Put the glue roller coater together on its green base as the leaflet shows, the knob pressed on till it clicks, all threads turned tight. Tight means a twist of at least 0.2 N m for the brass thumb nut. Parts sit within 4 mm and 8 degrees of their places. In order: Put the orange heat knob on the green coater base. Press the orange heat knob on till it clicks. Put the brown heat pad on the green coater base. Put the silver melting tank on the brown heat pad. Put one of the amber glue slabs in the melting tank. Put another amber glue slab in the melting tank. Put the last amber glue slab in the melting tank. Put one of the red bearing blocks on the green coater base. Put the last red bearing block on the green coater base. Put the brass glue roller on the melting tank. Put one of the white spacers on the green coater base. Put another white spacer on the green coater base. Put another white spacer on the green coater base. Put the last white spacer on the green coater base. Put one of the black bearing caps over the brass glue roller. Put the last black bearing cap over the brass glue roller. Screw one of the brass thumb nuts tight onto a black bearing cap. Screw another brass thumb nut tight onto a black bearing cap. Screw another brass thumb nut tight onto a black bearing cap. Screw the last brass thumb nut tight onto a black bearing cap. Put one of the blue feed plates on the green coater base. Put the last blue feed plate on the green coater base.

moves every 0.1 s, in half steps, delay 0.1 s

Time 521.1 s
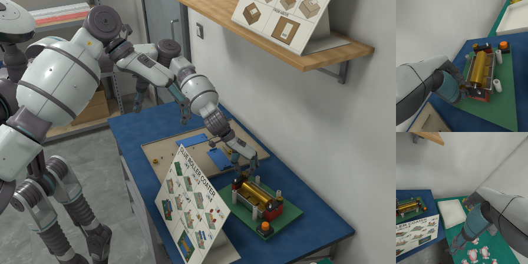C534 R468620455500600501593500464119t521486652i530630654m506630655e378622388 L533754548500600500404500526011t526458653i531423655m505430653e452657648

Lt494468486
hold
hold
L500500500500500500500t493468486i498524490
hold
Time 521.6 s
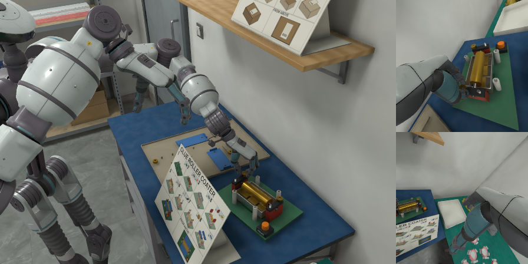C534 R468620455500600501593500464119t521486652i530630654m506630655e378622388 L533754548500600500404500529011t526458653i531423655m505430653e452657648

Lt492469486
hold
L500500500500500500500
hold
